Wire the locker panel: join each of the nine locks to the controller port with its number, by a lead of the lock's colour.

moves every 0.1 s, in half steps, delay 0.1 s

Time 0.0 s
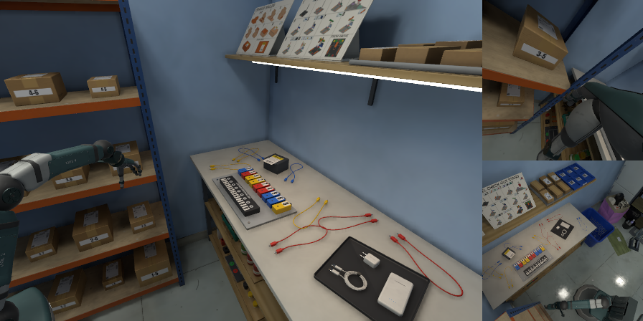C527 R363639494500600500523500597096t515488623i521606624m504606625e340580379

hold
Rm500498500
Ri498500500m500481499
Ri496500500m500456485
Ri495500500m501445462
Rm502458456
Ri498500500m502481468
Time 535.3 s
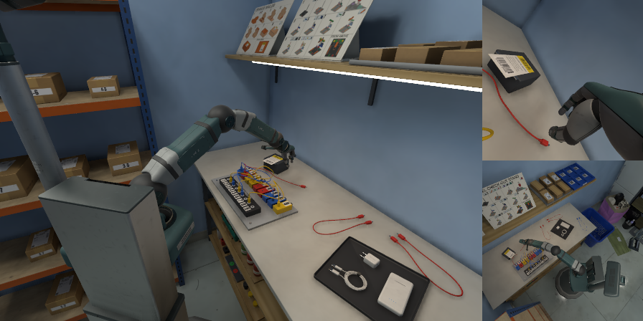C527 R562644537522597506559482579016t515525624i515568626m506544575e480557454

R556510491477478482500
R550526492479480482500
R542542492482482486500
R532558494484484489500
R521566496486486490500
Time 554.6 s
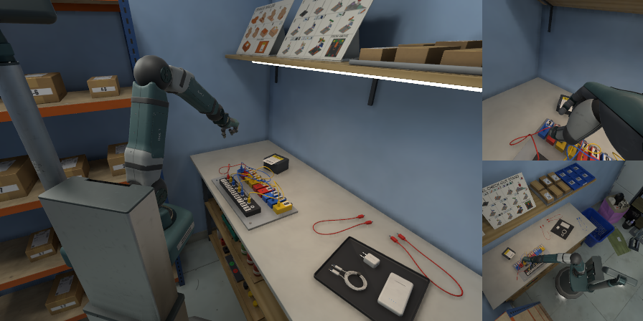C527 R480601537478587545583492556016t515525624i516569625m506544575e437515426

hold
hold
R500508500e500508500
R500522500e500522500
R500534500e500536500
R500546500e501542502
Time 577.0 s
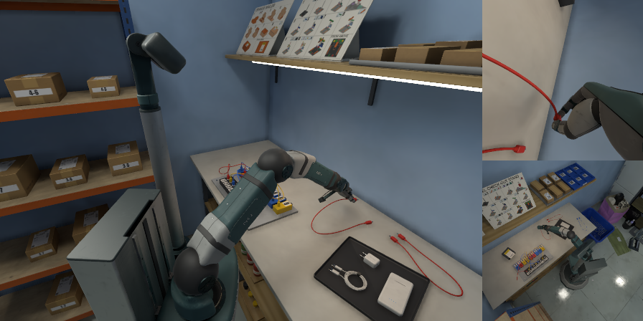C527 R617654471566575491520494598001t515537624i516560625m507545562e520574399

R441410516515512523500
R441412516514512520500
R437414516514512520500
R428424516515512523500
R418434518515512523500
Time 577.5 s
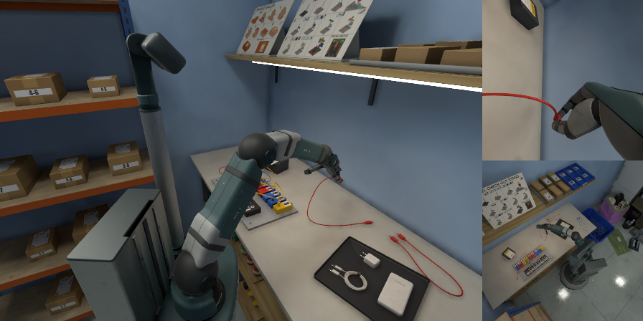C527 R600631476549587497533485593001t515537624i516560625m507545562e508560393

R409452518513510524500
R401468516511508523500
R398482517512506521500
R396492516510504521500
R394498517509504522500
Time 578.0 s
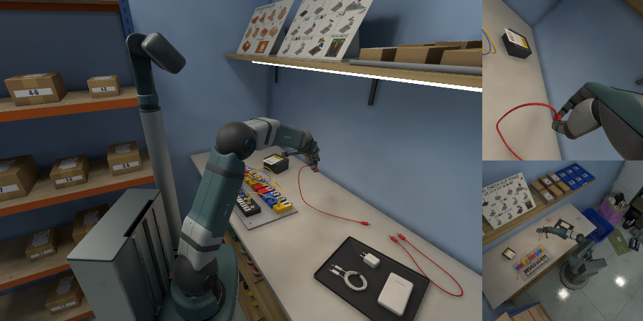C527 R573621480529595505543482588001t515537624i516560625m507545562e494551387

R394500517509504522500
R394500517507504521500
R392500516507502521500
R391498518507502521500
R393498519506502521500
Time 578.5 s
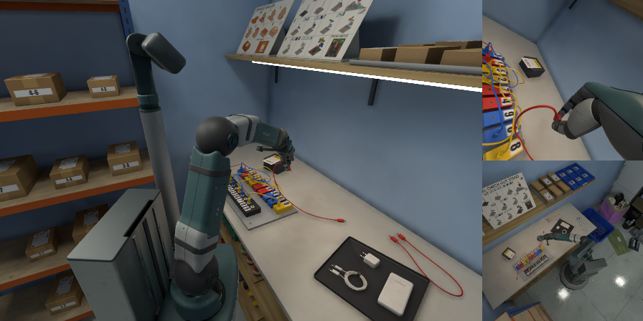C527 R544621484511599512550484585001t515537624i516560625m507545562e483546381

R393500519505502522500
R391504518505502522500
R393510519504506524500
R399516519502510528500
R421532519502516528500
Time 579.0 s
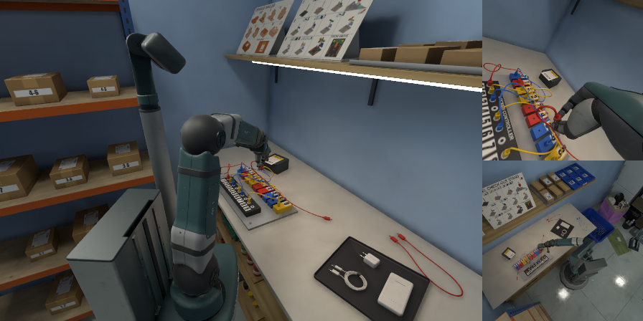C527 R515623489490598516556492583001t515537624i516560625m507545562e476543378

R446546518502520528500
R463554515502524528500
R473556514500526527500
R478562514501524525500
R480566513500524522500
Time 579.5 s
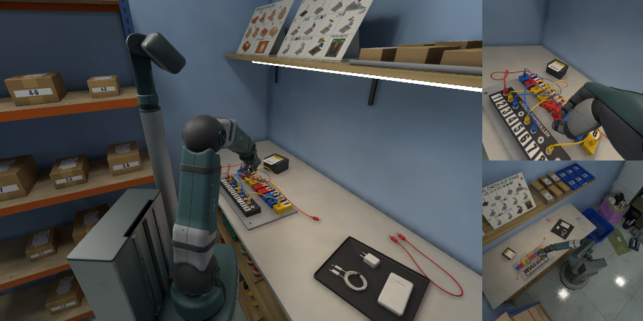C527 R502636494469593522572508569001t515537624i516560625m507545562e476545384

R485572508500520518500
R491576505500514513500
R495572502500510509500
R497562501502506505500
R500544500501504503500
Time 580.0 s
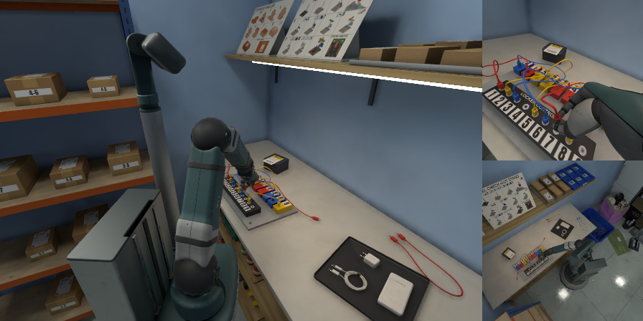C527 R499655496461588527580518558001t515537624i516560625m507545562e478550395

R501528498
R501512498
hold
hold
hold
R502506501i503485495
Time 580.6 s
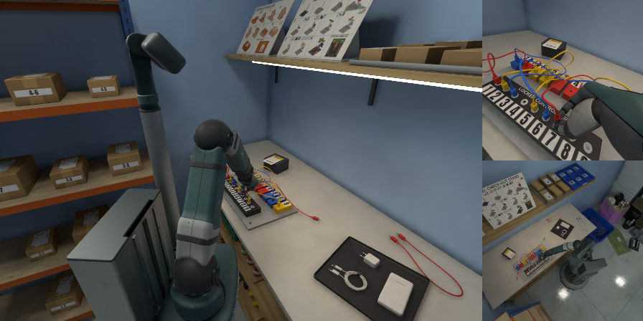C527 R499661496460588528580518557001t515537624i516560625m507545562e479552399

R502512501
R500512500
R500510500t502515495i502484494
R501508498
R501508498
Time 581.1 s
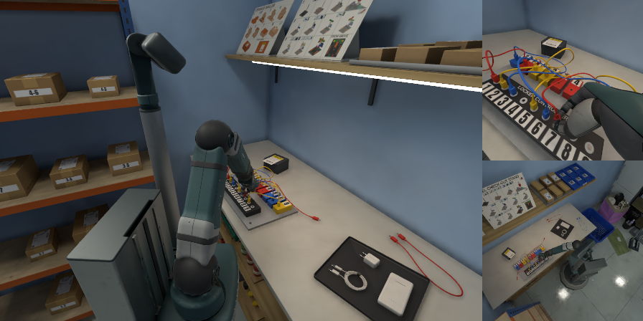C527 R499663496460588528580518557001t515537624i517560625m507545562e480553400

R501508498
R501508498500502500500
R503506495504502500500
R502506492507502499500
R502504492510502498500
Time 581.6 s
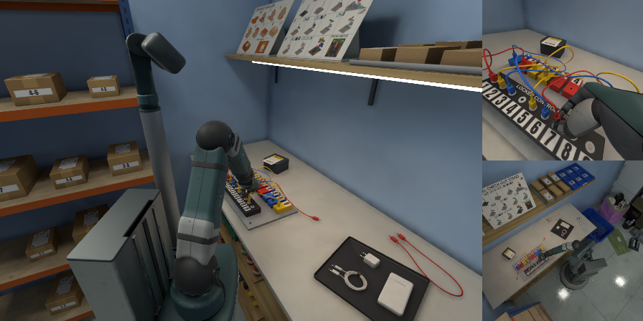C527 R500664495461587529581517556000t517537624i516560625m507545562e480554400

R504504493510502498500
R505506494504502500500
R507506495500502500500
R507506495
R503506495
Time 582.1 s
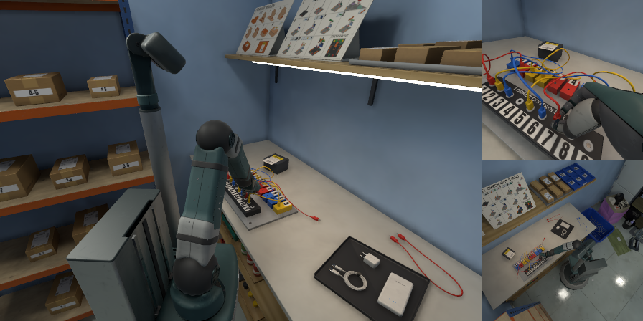C527 R501665494462586535582513556000t518537624i516560625m507545562e480553400

R495504496
R493504496
R495506502
R496506505
hold
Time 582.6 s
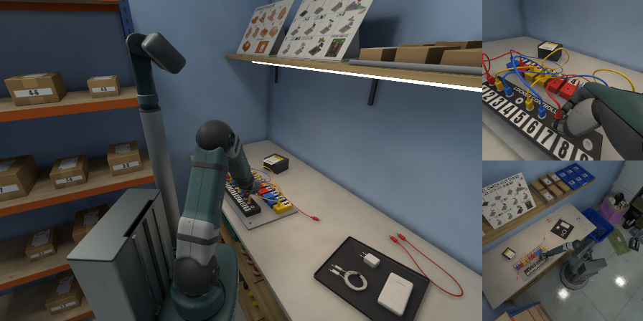C527 R501665494462586535582513556000t518537624i516560625m507545562e480553399

hold
R498506499
hold
Rt499518493i503482493m500500501
R495506496t500525489i504475489
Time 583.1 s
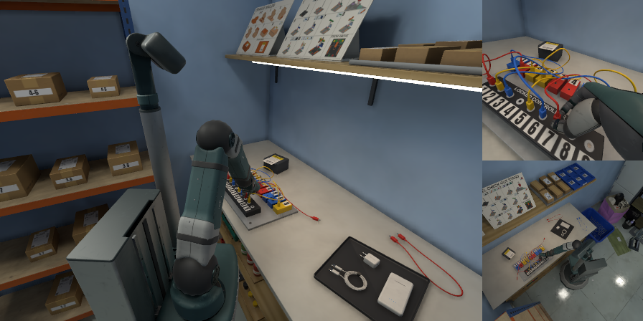C527 R500665495462586535582513556000t518537624i516559625m507545562e480553400

R495506493500498500500t501526488i505475488
Ri504474488
hold
R497508496497500501500
R497510496
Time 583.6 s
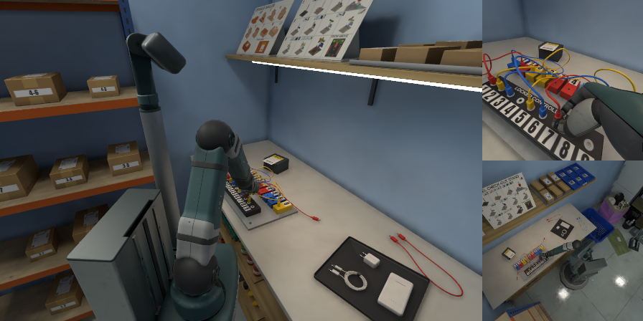C527 R500665494462586536582512556000t517538623i516560625m507545563e480553399

R495514496
R495516497
R495516497
R495518496
R495520496
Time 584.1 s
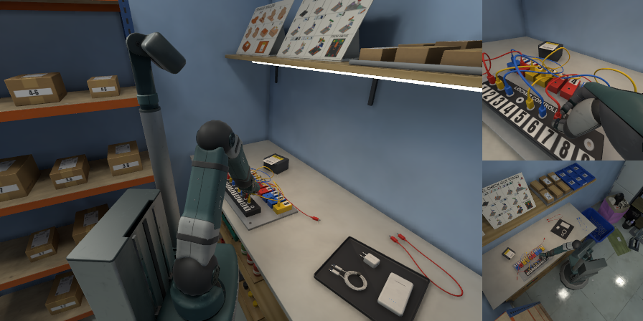C527 R500665494462586536582512556000t518538623i516560625m507545563e480553400

R493520496
R493520496
hold
hold
R492520494
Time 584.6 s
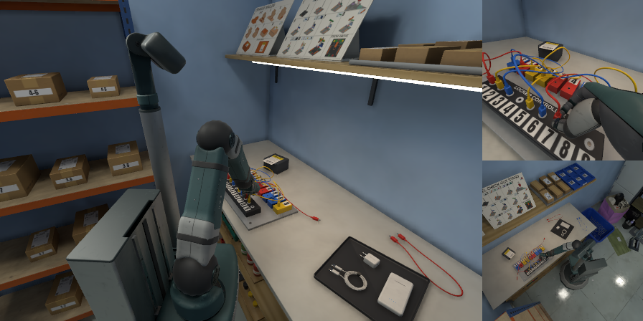C527 R500666494463585536582512556000t518539623i516560625m507545563e481554400

R490518493497498501500
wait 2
R491520496
R491522496
R492524494
R492526494
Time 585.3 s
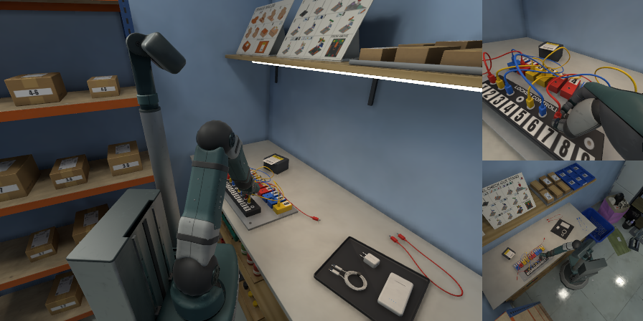C527 R500666494463585536582512557000t518539623i516560625m507545563e480554400

R491524496
hold
hold
R493510496t500524489
R496504498t499516493i503480492m500499503
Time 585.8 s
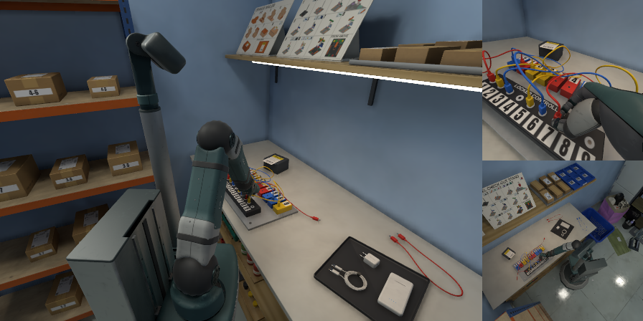C527 R500667494463586536582512557000t518539623i516560625m507545562e481554401

R498500499t498501499i501494498m500497505
R498500499499502502500t497491501i499504500m499500507
R496500498t497490501i498506500m499500510
R496498498t497490501i498506500m499500509
R499492497t499495500m500500508
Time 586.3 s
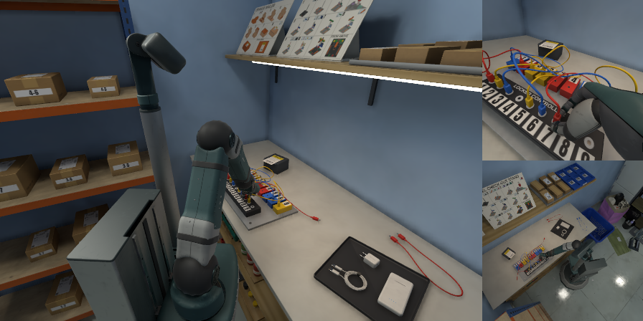C527 R500666494462586535582513556007t516532624i516564625m506544569e480554400

R502484496t500499500i500500501
R506470492500502500500i500499500m500501504
R510456489
R512442488500504500500m500500499
R514434489
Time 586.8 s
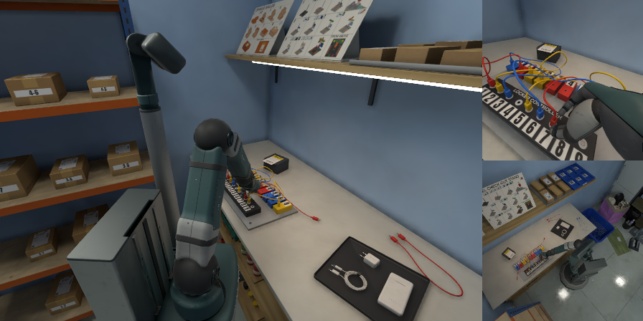C527 R501661492463586535582513555013t515527624i515566626m506544577e479551395

R512436490500502500500
R509444491500502500500m500500498
R507460495
R504476497
R501490498
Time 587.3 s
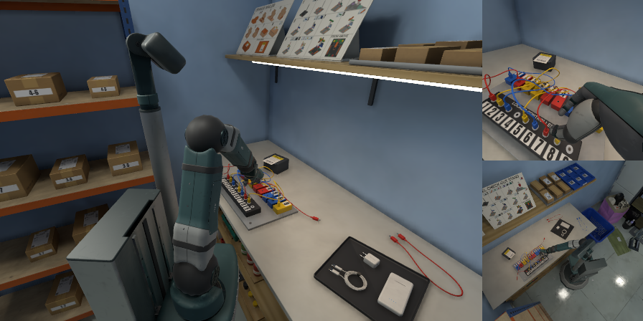C527 R504645489464586536584513553012t515528624i515566625m506544575e477546385

hold
hold
hold
R510500498499498497500t500497500i500503500
R523500494496496494500
R542500487495492487500
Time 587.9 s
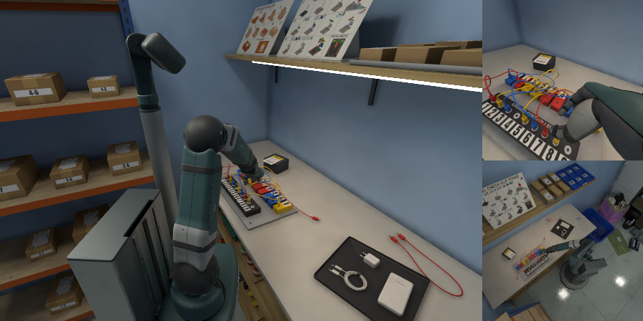C527 R505643489464586536584512553013t515527624i515566625m506544575e477545384

R558500482494488481500
R573500478490484475500
R583500476489482472500
R588500474487482471500
R589500473486482473500
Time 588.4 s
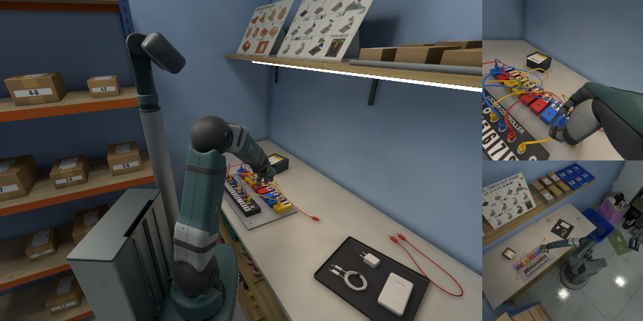C527 R522644484478594526578501563017t515525624i515569625m506544575e481546384

R589500473485482472500
R587500473485480472500
R587502473484480474500
R587502473484480474500
R584500474484480474500
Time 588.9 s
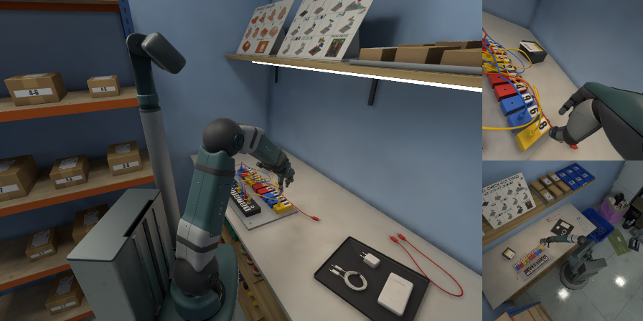C527 R546644477499600509564494576017t515525624i515569625m506544575e488548386

R584500474483480476500
R582504474480480477500
R579508474482480478500
R570526476484480479500
R559544480485480481500
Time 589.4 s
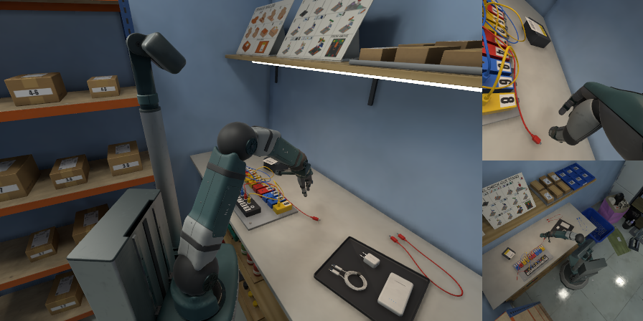C527 R569645470520598495547495588017t515525624i515569625m506544575e496552388

R543560485487484485500
R527568491490488488500
R514568494493490492500
R509564495495492493500
R506550496495494496500
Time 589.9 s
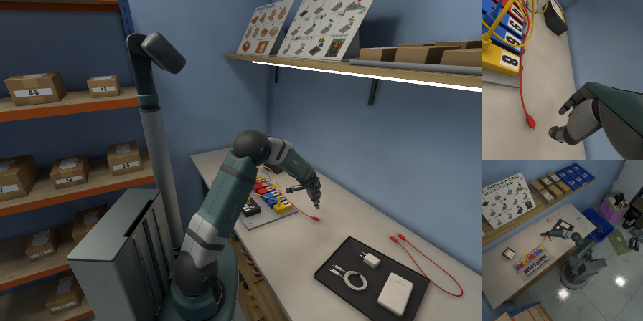C527 R580661466534593488533500594017t515525624i515569625m506544575e505559394

R504532497497496496500
R500514500
R498504499
hold
hold
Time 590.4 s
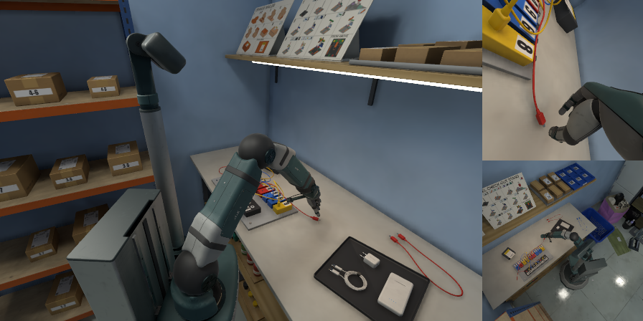C527 R581668466537592487530502595017t515525624i515569625m506544575e508562396

R496508503502502501500
R492518503503502504500
R489530504503502504500
R489540504503504504500
R493536501
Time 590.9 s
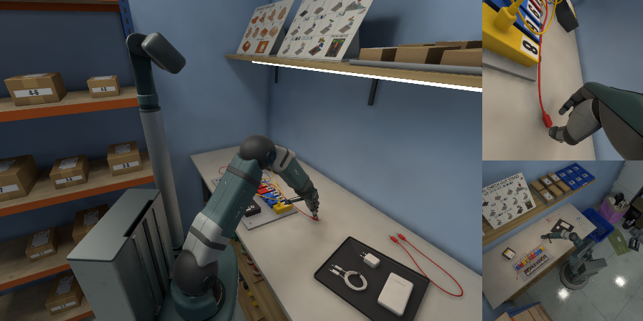C527 R579673467535593488532500595017t515525624i515569625m506544575e508563398

R497524501
R498512499
hold
R500500500
R500500500
Rt500506500i500496500
hold
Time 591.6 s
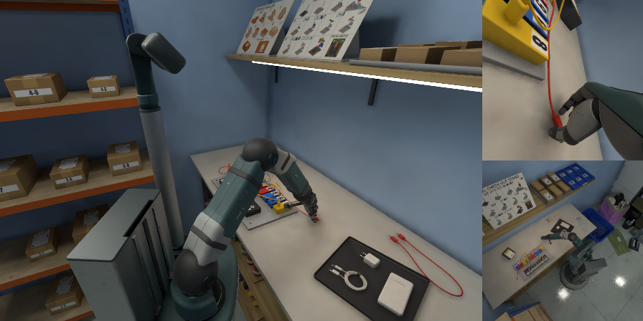C527 R578678467534593488532500595017t515525624i515569625m506544575e510566400

Ri500496500
Rt500504500i500495500
Rt500504500
Rt500504500i500495500
Rt500504500i501495500
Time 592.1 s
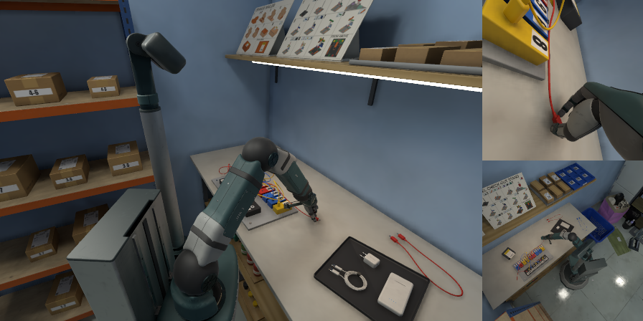C527 R578678467534593488532500595007t515531624i515563625m506544574e510566400

Rt500504500i501495500
Rt500502499i500498499
Rt501508497i501492497m500500498
Rt501514495i502487495m500500497
Rt502515495i503486495m500500497
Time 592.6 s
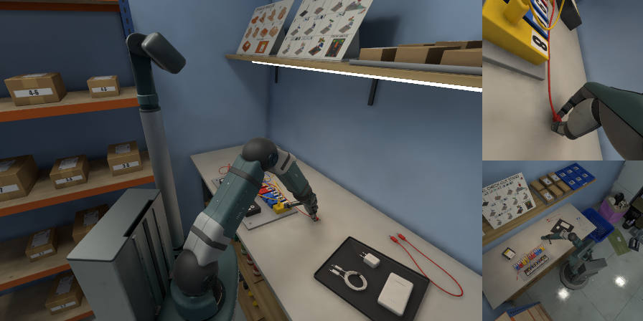C527 R578678467534593488532500595003t515534625i516559626m506544574e510566400

Rm500500497
Ri502486495m500500497
Rt502514495m500500497
Rm500500497
hold
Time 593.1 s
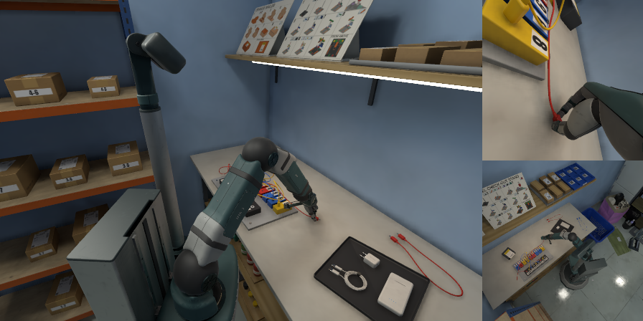C527 R578678467534593488532500595001t515536624i516558625m506544569e510566400

R500498500m500500497
R500488500
R500474500
R497452501504504502500m500500497
R497430505507506504500
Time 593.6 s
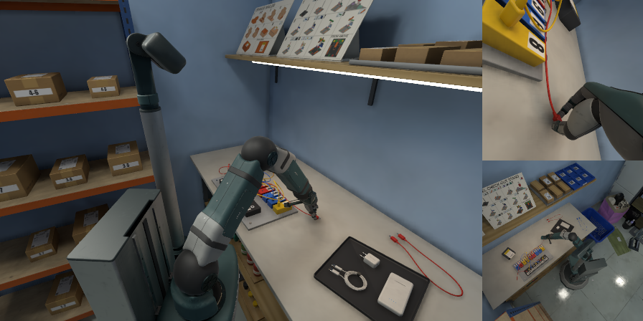C527 R578675467534593488532500595001t515536624i516558625m506544566e509565399

R496410509509510504500
R495398511512514508500
R494394513515516510500
R494394513516516508500
R491394513516516508500
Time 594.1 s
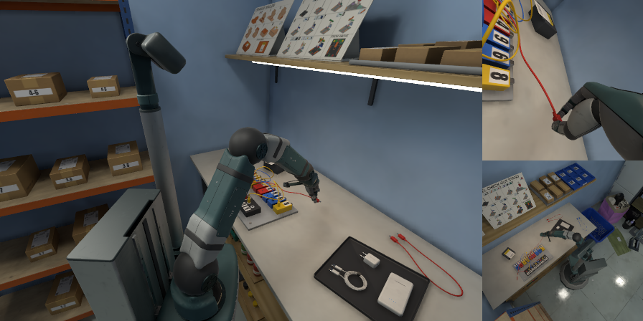C527 R577654469529595493541494591001t515536624i516558625m507545563e501555391

R487396514515514510500
R479398516516512508500
R471400519519512507500
R458406522522510506500
R448414524522506504500
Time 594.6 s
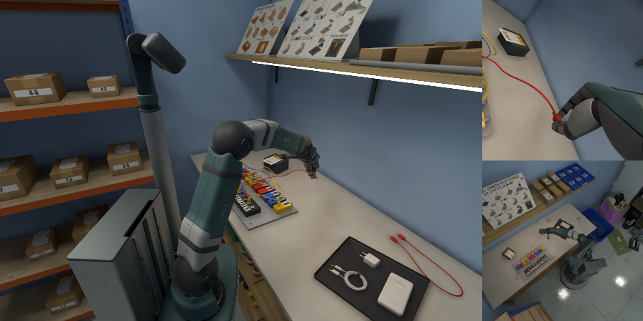C527 R572623474521598507555483582001t515536624i516558625m507545563e491548383

R438420525522502504500
R430424528522500504500
R428428529522500504500
R427432531524498505500
R423434534525498508500
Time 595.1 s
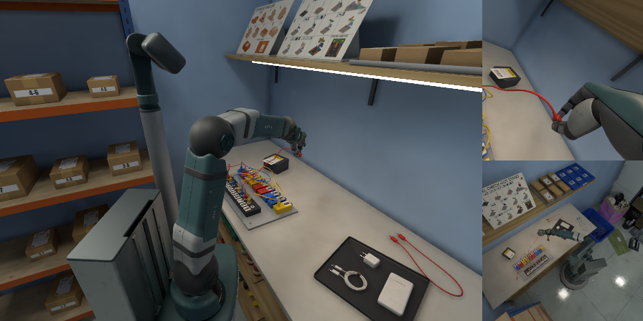C527 R555601482517595526558468575001t515536624i516558625m507545563e480543374

R422442535526498511500
R425468543525500517500
R431500551524502523500
R447540554520504528500
R461572552515508529500
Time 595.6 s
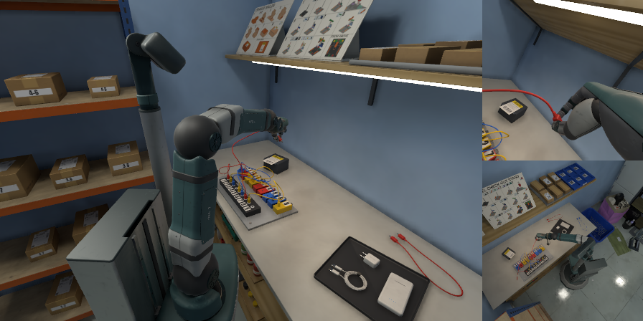C527 R535590493506588548563460566001t515536624i516558625m507545563e475542371

R470586552512508530500
R473592549510508529500
R474592548510510529500
R477592547510510529500
R478590545508510529500
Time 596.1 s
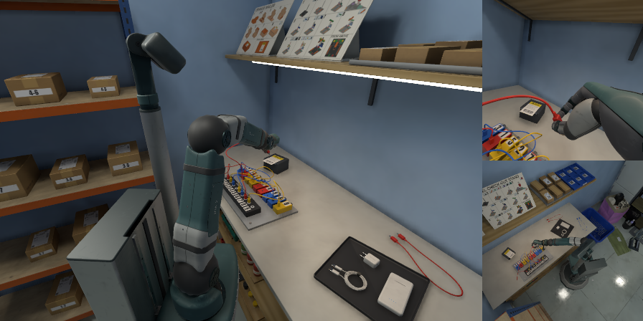C527 R526612508486580558578473556001t515536624i516558625m507545563e480546384

R480588541507508526500
R482586531506508521500
R488582521504506515500
R493574514504504511500
R496570509503504508500
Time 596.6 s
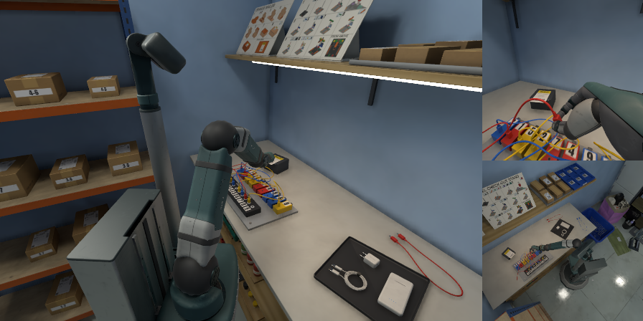C527 R520636518474573564586488549001t515536624i516558625m507545563e484554400

R497564505501502507500
R498560504500502504500
R499558502501502503500
R500556500503502504500
R500544500501502503500
